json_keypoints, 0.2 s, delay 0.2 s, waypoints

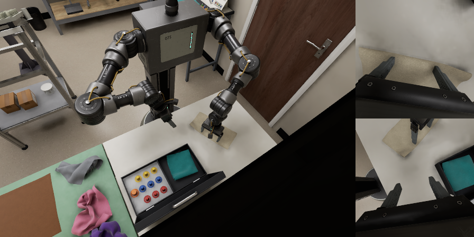R 389 -172 971, 24 38 -89, 96 -24 16, 72. L 527 20 854, 0 0 -100, -91 -42 0, 100. Base. Camera 865 -448 1835, -46 30 -84, 49 87 5
{"right": {"points": [360.0, -217.8, 1077.8, 345.2, -161.1, 963.5, 433.2, -183.1, 978.1]}, "left": {"points": [527.1, 19.9, 974.1, 472.5, -5.0, 854.1, 581.6, 45.5, 854.2]}, "base": [0.0, 0.0, 0.000]}

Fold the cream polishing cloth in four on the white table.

{"right": {"points": [358.8, -217.4, 1077.3, 345.1, -160.5, 962.9, 433.0, -182.4, 978.4]}, "left": {"points": [517.3, 9.9, 973.2, 460.4, -9.3, 853.2, 574.1, 29.9, 853.2]}, "base": [0.0, 0.0, 0.001]}
